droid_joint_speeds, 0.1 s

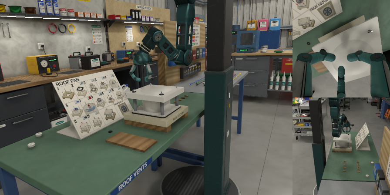R joints -74 -1 130 -26 -96 -148, 208 280 1021, 0 -1 -100, -85 -53 1, 33, tips 0 -25 137, 22 12 137, -21 12 136. Torso joints 825. Base. Camera -395 1247 1233, 51 -82 -26, -86 -51 -6

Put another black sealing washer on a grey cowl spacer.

[0.67, -0.05, 0.09, 0.02, 0.01, 0.00, 0.77, 0.000, 0.000, 0.000, 0.000, 0.000, 0.000, 0.000, 0.000, 0.000, 0.000, 0.000, 0.000, 0.00]
